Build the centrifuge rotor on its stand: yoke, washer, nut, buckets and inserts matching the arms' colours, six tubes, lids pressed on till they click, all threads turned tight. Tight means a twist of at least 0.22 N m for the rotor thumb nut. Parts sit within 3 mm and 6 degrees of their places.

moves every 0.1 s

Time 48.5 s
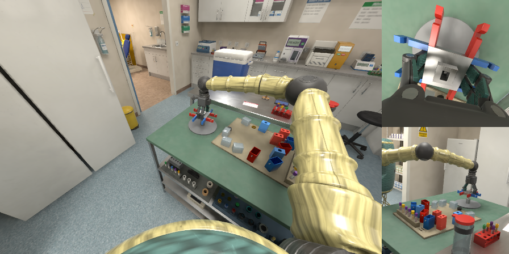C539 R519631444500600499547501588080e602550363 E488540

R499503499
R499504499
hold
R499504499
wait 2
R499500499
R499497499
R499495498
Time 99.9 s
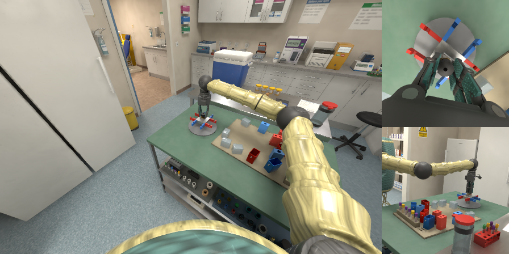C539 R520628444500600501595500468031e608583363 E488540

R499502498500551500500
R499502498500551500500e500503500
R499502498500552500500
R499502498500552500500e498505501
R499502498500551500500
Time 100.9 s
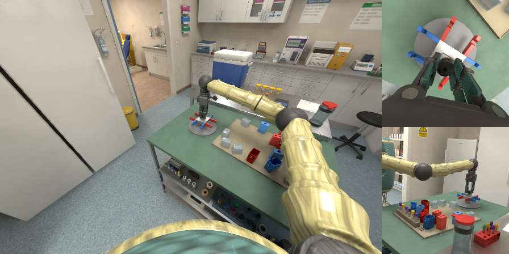C539 R520629444500600500467500406031e608585363 E488540

hold
R499502499
R500502499500501500515
hold
R500501500
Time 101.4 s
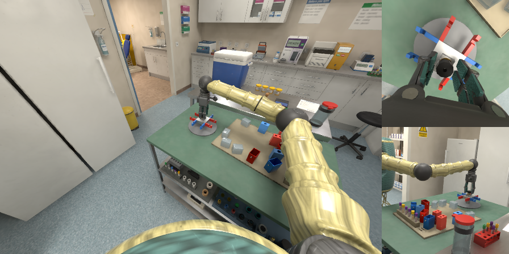C539 R520629444500600500466500406046e608585363 E488540

hold
R499499500500497500500
R499499499500486500500
R499499499500474500500
R500499500499462500500
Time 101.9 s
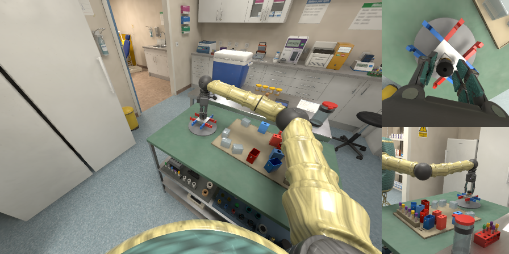C539 R520629444500600500493500400046e608584363 E488540

R500499500499454500500e498501501
R499500500500450500500
R499500499500449500500
R500499499500449500500
R499499499500449500500e499500501
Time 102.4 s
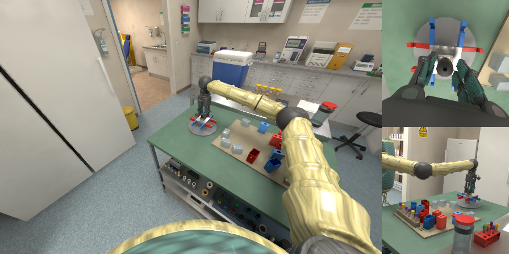C539 R520629444500600500576500435046e608583363 E488540

R499500500500450500500
R499500500499450500500
R500499500499449500500e501499499
R499499499500449500500
R499500499500450500500
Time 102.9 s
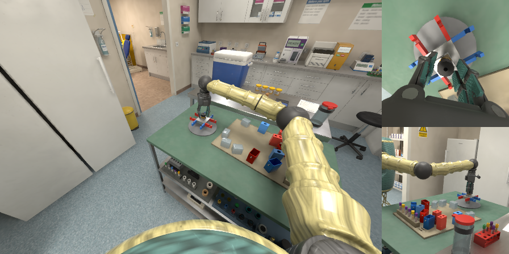C539 R519629444500600500597500523046e608583363 E488540

R500499499499450500500e500499500
R500499500499449500500
R500500500499449501500
R499499499500449501500e502500499
R500499499500450500500
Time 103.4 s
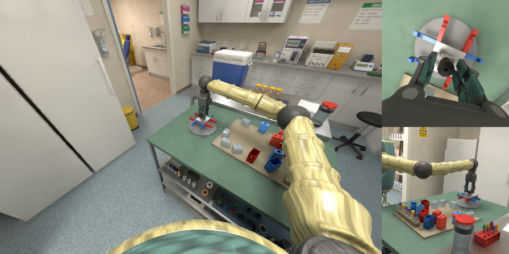C539 R519629444499600500538500592046e608582363 E488540

R500499500500450500500
R499499500500449500500
R499500499500449500500e500502500
R499500499499450500500
R500500500499450500500
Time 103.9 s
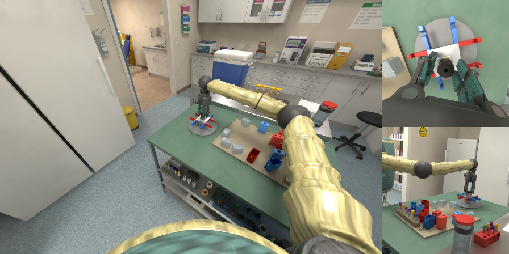C539 R519629444500600500448500585046e608581363 E488540

R500498500500449500500e500500500
R499499499500449500500
R499500499500449500500
R500500500500450500500e499499501
R500499500499456500500
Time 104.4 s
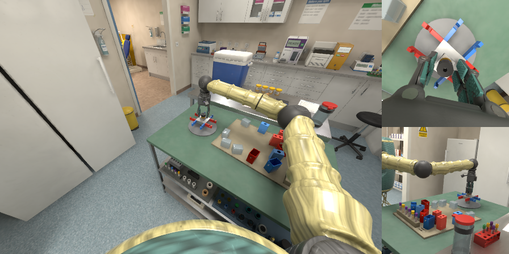C539 R520630444500600500400500509046e608582363 E488540

R499499500499464500500
R499499500500478500500
hold
R500500499500499500500
hold
R499500500500500500481
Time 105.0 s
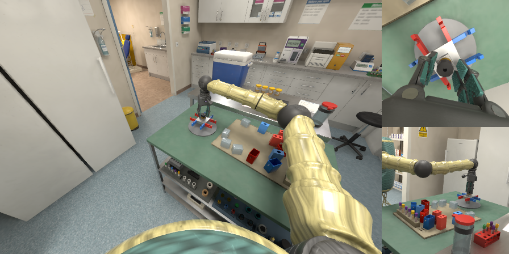C539 R520629444500600500402500482046e608581363 E488540

hold
hold
hold
R499500499500501500500
R499500499500511500493
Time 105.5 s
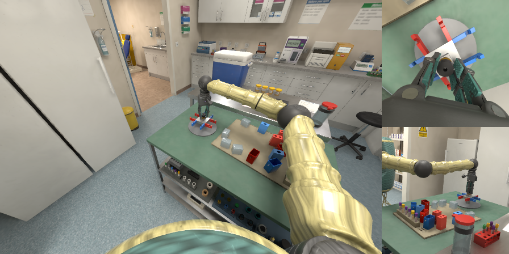C539 R520629444500600500401500484033e608581363 E488540

R499500499500524500504e500503500
R499500499500536500500
R499500499501545500500e499503501
R499500499501550500500
R500500499500551500500
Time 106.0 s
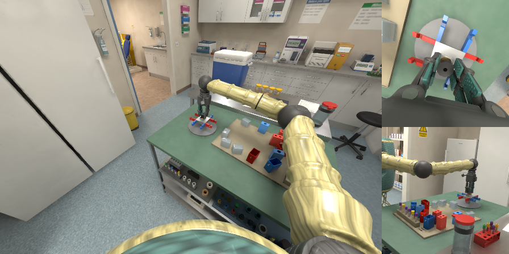C539 R519629444500600500418500557033e608581363 E488540

R500500499500551500500e500503500
R500500499500551500500
R500500499500551500500
R500500499500551499500e498502501
R500500499500551499500
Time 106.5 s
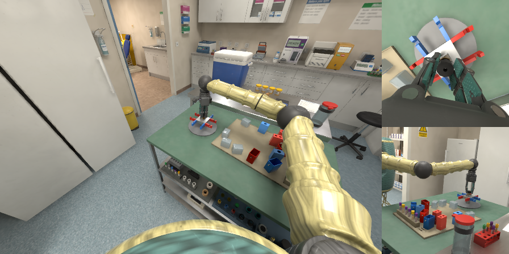C539 R519629444500600500498500600033e608582363 E488540

R500500499500551500500
R500500499500551500500
R500500499501551500500e500504500
R500500498501551499500
R500500498500551499500
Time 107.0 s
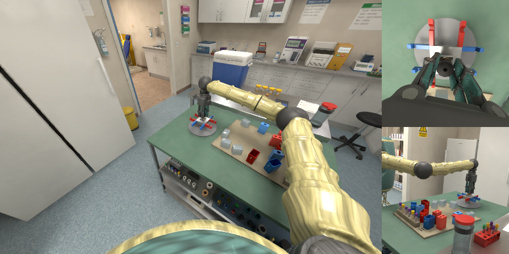C539 R519630444500600500580500560033e608584363 E488540

R500500498500551499500
R500500498500551499500e500502500
R500500498500551499500
R500500498501551499500e500504500
R500500498501551499500
